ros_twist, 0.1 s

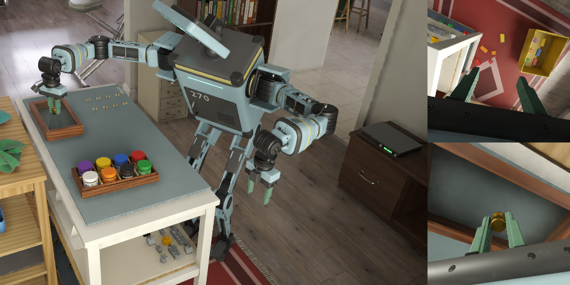R 477 -569 71, 0 1 -100, 14 -99 -1, 23. L 549 435 117, 0 0 -100, 32 95 -1, 62. Base. Camera 1720 802 1072, -76 -36 -53, -48 87 9

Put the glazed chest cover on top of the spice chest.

right_twist: {linear: {x: 0.000, y: 0.001, z: 0.043}, angular: {x: 0.00, y: 0.00, z: 0.00}}
right_gripper: {position: 0.000}
left_twist: {linear: {x: 0.000, y: 0.000, z: 0.000}, angular: {x: 0.00, y: 0.00, z: 0.00}}
left_gripper: {position: 0.062}
cmd_vel: {linear: {x: 0.000, y: 0.000}, angular: {z: 0.00}}
